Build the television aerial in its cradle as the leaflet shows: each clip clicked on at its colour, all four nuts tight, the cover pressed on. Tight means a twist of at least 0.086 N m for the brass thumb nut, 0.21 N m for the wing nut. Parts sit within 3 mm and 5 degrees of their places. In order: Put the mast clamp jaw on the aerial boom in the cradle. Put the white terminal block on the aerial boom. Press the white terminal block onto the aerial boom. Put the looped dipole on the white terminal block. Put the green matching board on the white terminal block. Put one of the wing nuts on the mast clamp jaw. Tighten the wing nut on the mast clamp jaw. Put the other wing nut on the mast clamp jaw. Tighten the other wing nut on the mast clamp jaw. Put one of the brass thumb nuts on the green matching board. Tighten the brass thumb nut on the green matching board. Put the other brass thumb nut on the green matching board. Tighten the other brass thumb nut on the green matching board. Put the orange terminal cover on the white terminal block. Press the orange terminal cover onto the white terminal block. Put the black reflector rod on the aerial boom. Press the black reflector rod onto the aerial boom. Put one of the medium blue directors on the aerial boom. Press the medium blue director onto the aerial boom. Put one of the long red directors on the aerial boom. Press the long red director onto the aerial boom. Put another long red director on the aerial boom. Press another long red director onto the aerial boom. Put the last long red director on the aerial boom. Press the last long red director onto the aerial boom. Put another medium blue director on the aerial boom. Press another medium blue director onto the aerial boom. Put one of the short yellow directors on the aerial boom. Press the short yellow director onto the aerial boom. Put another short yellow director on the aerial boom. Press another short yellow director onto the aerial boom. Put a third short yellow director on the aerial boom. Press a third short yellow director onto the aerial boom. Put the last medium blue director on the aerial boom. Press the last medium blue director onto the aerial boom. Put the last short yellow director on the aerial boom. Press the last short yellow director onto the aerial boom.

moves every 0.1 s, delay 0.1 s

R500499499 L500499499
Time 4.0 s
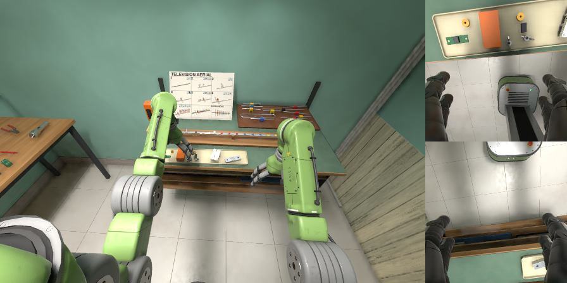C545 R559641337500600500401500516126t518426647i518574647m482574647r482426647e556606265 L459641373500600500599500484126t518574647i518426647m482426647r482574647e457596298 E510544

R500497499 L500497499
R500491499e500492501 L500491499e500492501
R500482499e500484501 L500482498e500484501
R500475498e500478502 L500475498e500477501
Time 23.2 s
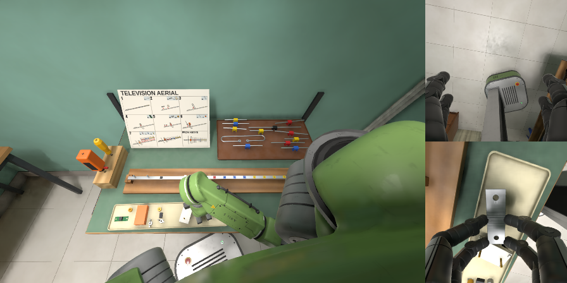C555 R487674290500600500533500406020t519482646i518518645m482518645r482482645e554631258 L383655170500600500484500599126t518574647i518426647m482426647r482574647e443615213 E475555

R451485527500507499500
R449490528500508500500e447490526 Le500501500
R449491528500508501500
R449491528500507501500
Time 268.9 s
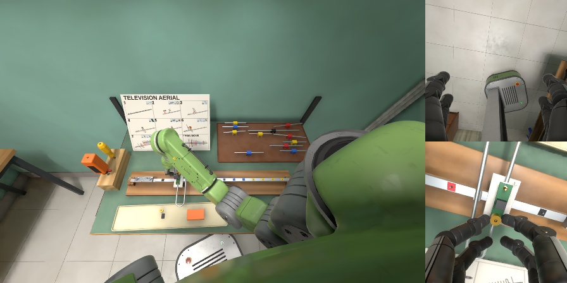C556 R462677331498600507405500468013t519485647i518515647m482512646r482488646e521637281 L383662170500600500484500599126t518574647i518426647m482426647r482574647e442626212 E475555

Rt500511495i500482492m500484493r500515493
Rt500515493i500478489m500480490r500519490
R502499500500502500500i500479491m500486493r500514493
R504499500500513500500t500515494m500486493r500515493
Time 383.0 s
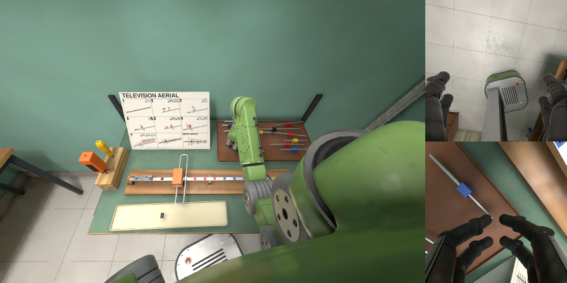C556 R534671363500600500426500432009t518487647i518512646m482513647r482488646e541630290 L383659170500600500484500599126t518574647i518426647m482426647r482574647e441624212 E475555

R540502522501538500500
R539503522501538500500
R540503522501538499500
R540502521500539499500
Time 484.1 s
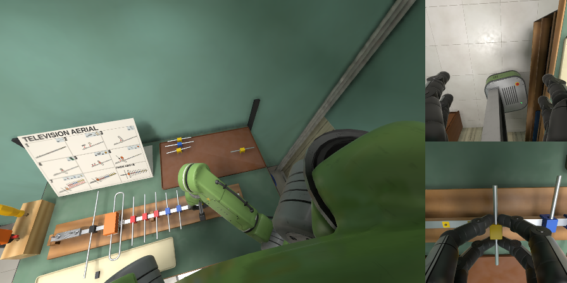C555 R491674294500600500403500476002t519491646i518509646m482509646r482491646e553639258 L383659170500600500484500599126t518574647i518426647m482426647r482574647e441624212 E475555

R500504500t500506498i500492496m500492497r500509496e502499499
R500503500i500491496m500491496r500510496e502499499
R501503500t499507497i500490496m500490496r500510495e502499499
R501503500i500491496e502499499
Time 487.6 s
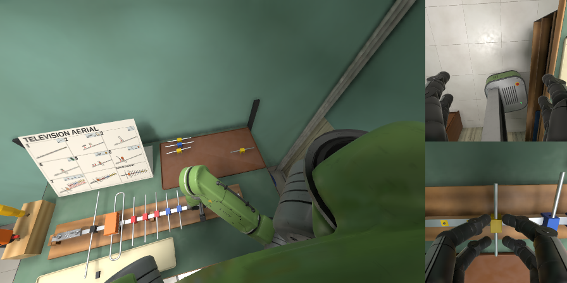C555 R490674295499600505403500476012t519487647i518515647m482515647r482486647e555638257 L383660170500600500484500599126t518574647i518426647m482426647r482574647e441625212 E475555

R500499503505500502500t500506500i500495500m500495500r500506500
R500498503505500501500t500506500i500495500m500495500r500506500
R500498503505500501500t500505500i500495500m500495500r500506500
R501499502506500501500i500495500m500495500
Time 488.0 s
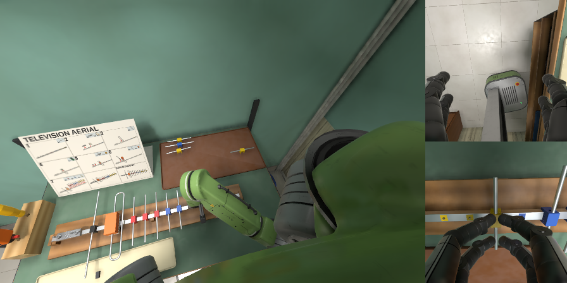C555 R490674297497599513403500476000t519494647i518510647m482509647r482493647e557639257 L383660170500600500484500599126t518574647i518426647m482426647r482574647e441625212 E475555

R500498502506500502500i500495500m500495500
R500498503505500502500t500504498i500495498m500495498r500505498
R500498503505501501500r500506498
R501499503505501501500t500503498
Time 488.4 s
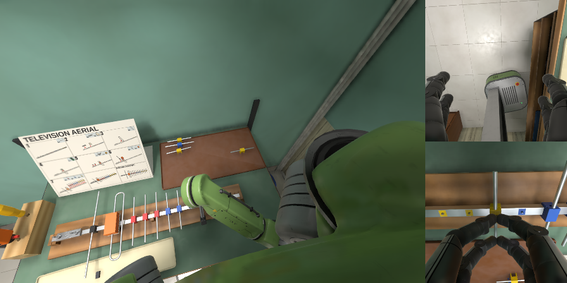C555 R490673298495598521403500476000t519495647i518508647m482507647r482494647e559639257 L383660170500600500484500599126t518574647i518426647m482426647r482574647e441625212 E475555

R501501502t500504498i500495498m500495498r500506497
R501504500i500494498r500507497
R500505500
R500506500r500506497
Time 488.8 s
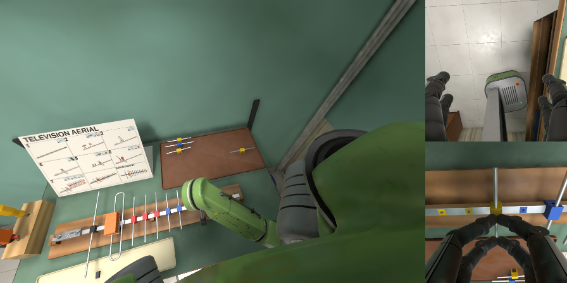C555 R490673298494597523403500476000t519495647i518508647m482508647r482495647e560640257 L383660170500600500484500599126t518574647i518426647m482426647r482574647e441625212 E475555

R501508500t500510496i500486494m500486494r500514493
R501510500t500516492i500478488m500477488r500523487
R501511500t500518490i500475486m500475485r500525485
R500500501t500517491m500476486
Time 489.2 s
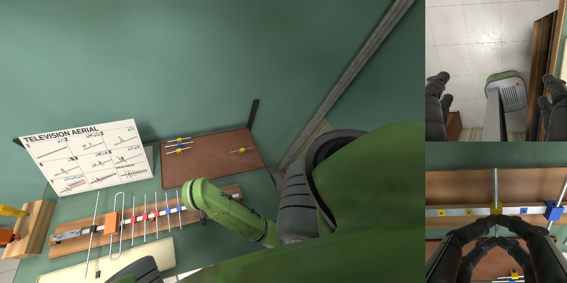C555 R489674299494597523403499476000t518497646i518507646m482506646r482496647e560640257 L383660170500600500484500599126t518574647i518426647m482426647r482574647e441625212 E475555

hold
hold
hold
hold
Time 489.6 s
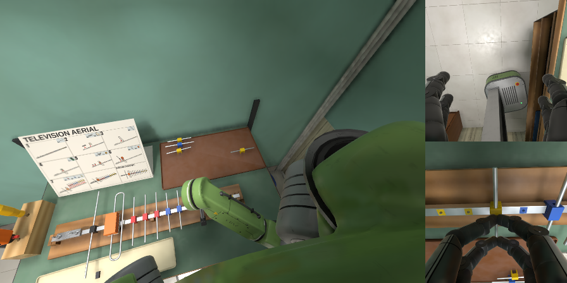C556 R490674298494597523403500476000t519497646i518507646m482506646r482496647e560640256 L383660170500600500484500599126t518574647i518426647m482426647r482574647e441625212 E475555

hold
R504495506500503501500i500477488r500524486
R507491515499506501500t500509494i500485491m500485491r500515490
R512491529498512502500t500495498i500500498m500500497r500499497
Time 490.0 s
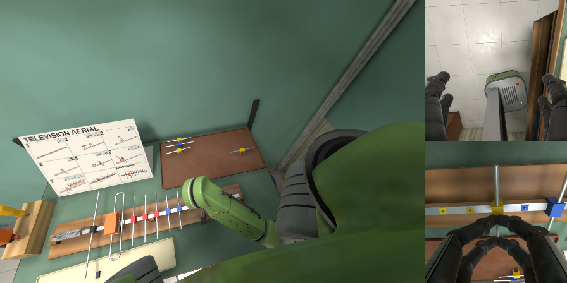C555 R491672301494597523402499480000t518496646i518507646m482506646r482496646e559640256 L383660170500600500484500599126t518574647i518426647m482426647r482574647e441625212 E475555

R516495542497518503500t500486500i500511500m500511500r500487500
R520499550496522504500t500486501i500512502m500512501r500486501
R522501553495524504500t500490502
R524502553496525503500t500497501m500505501
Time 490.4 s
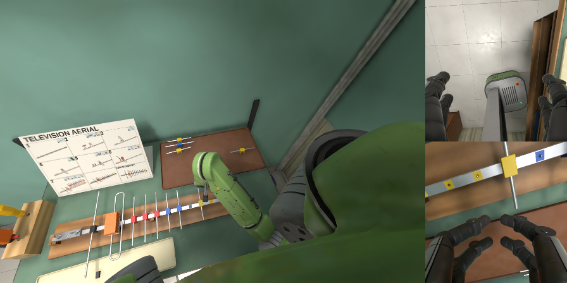C555 R498671321495598518401493510019t518482646i518517647m482517646r482484646e549641257 L383660170500600500484500599126t518574647i518426647m482426647r482574647e441625212 E475555

R526502553496526502500i500501500r500498500
R529502551496528502500
R532501549496529502500m500499500r500501500
R536501546495530502500
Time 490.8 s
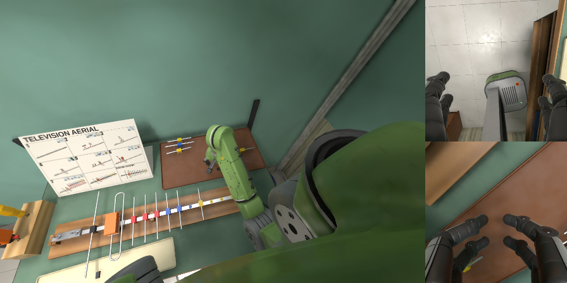C556 R508672339497599513410492544020t518482647i518518647m482518646r482482646e542641266 L383660170500600500484500599126t518574647i518426647m482426647r482574647e441625212 E475555

R540502543495532502500t500501500i500499500
R544502537495534501500
R548503532495535500500
R547505527496533500500
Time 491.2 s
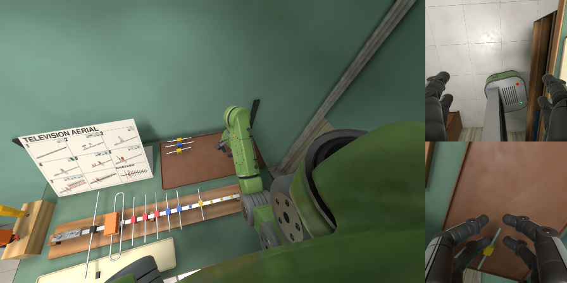C556 R528673358499600504446496584018t518483647i518517647m482517646r482483646e539639284 L383660170500600500484500599126t518574647i518426647m482426647r482574647e441625212 E475555

R543508522497529499500
R530512514498520499500
R516514507499511499500
R505509502500505499500
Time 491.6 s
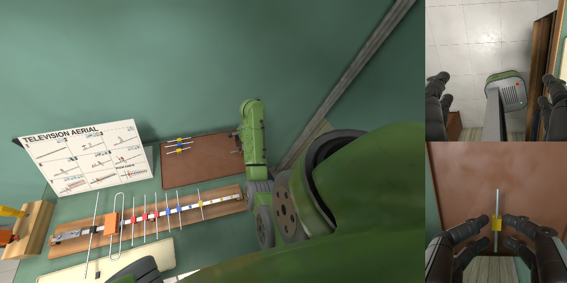C556 R540678364500600500474500596018t518483647i518517647m482517646r482483646e542639291 L383659170500600500484500599126t518574647i518426647m482426647r482574647e441625211 E475555

R501502500
hold
hold
hold
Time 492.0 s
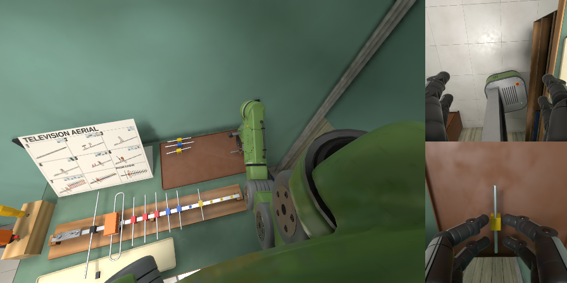C556 R541679365501600500475500597018t518483647i518517647m482517646r482483646e542639291 L383660170500600500484500599126t518574647i518426647m482426647r482574647e441625212 E475555

hold
hold
R500500499
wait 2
R501500499
hold
R501503499e500507502
R501509499500501501500e501509500
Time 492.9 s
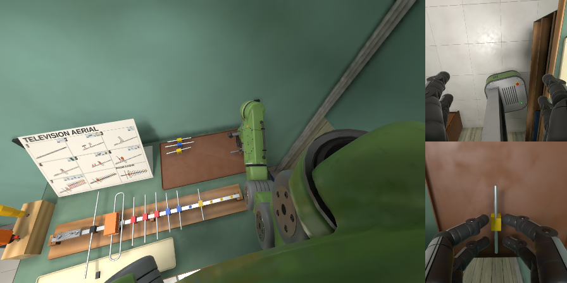C556 R541679365501600500475500597018t518483647i518517647m482517646r482483646e542639291 L383659170500600500484500599126t518574647i518426647m482426647r482574647e441625212 E475555

R502514499
R502514499
R501511499
hold
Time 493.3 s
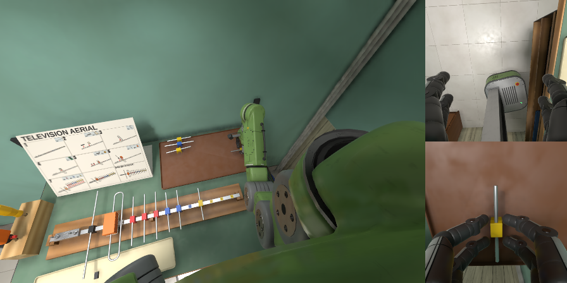C556 R541683364500600500476500597018t518483647i518517647m482517646r482483646e542641290 L383658170500600500484500599126t518574647i518426647m482426647r482574647e441623211 E475555

hold
hold
Rt500505500i500495500m500496500r500505500
hold
Rt500505500i500495500m500495500r500505500
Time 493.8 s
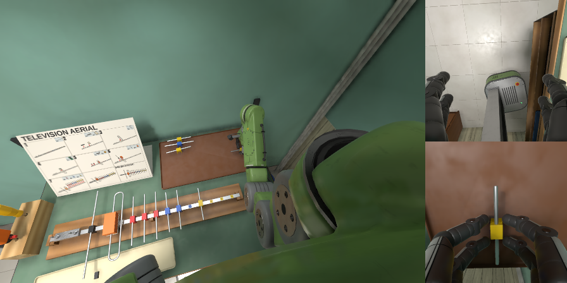C556 R541684365500600500476500597014t518485647i518515647m482516646r482485647e542641290 L383658170500600500484500599126t518574647i518426647m482426647r482574647e441623211 E475555

Rt500504500i500496500m500495500r500505500
Rt500502499i500497499m500498499r500502499
Rt500505497i500492496m500492496r500508496
Rt500511495i500484493m500485493r500515493
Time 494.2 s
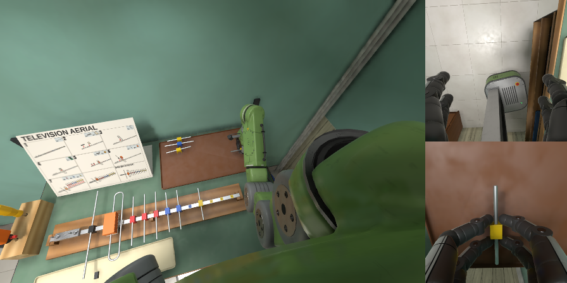C556 R541684365500600500476500597006t519489646i518511647m482512646r482488647e542641290 L383658170500600500484500599126t518574647i518426647m482426647r482574647e441623211 E475555

Rt500512495i500483493m500484493r500517493
Rm500487495r500514494
Rr500513495
Ri500485493
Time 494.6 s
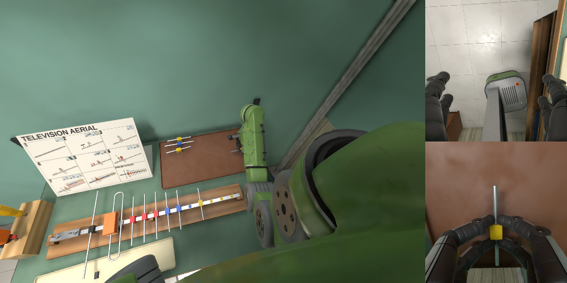C556 R541684365500600500476500597001t519492645i518508646m482509645r482492645e542641290 L383658170500600500484500599126t518574647i518426647m482426647r482574647e441623211 E475555

Rt500508497i500487494m500490496r500511496
Rt500506498i500490496m500493498r500508497
R500495499i500491496
R499486498500499500500t500505498m500494498r500507497
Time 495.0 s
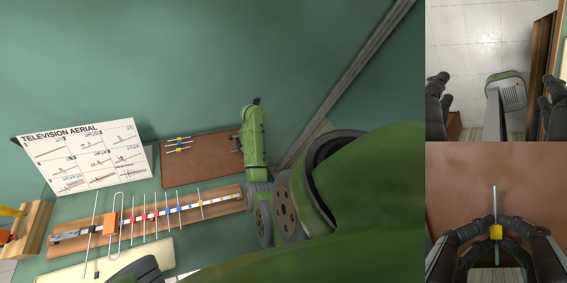C556 R541683364500600500476500597001t519491646i518509646m482509646r482491646e542641290 L383658170500600500484500599126t518574647i518426647m482426647r482574647e441623211 E475555

R492478493500492500500i500492497m500495498r500506498
R481473486500483500500i500493497
R471476479500474500500
R464485473499467500500i500492497
